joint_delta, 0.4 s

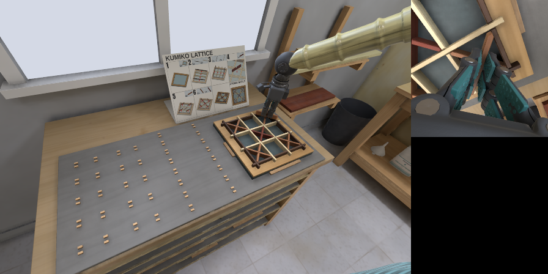R joints 146 52 6 105 -63 -52 -18, 661 -530 84, 0 0 -100, 61 -79 0, 7. Torso joints 651. Base. Camera 268 131 621, 54 -43 -72, -55 -83 8

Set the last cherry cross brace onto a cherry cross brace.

R492499499500497509502493 B500500500
